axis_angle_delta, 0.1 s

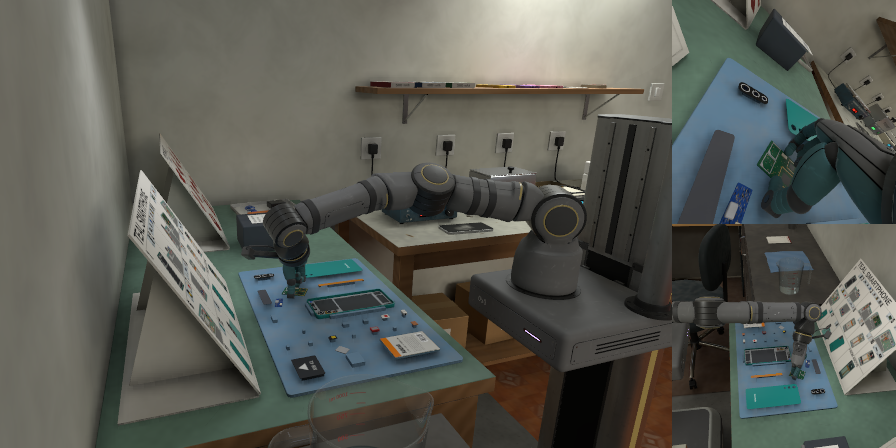R 565 -167 4, -1 -2 -100, -50 -86 3, 18, tips 13 17 91, 14 59 91, 5 37 56. Base. Camera 804 749 452, -32 -90 -30, -94 33 1

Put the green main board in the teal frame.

position: 0.0 0.0 0.2; rotation: 0.16 0.19 -0.97 0.2; gripper: 2.1; thumb: 0.0 -0.3 0.0; index: 0.0 0.1 0.0; middle: 0.0 0.0 0.0
base: 0.0 0.0 0.0
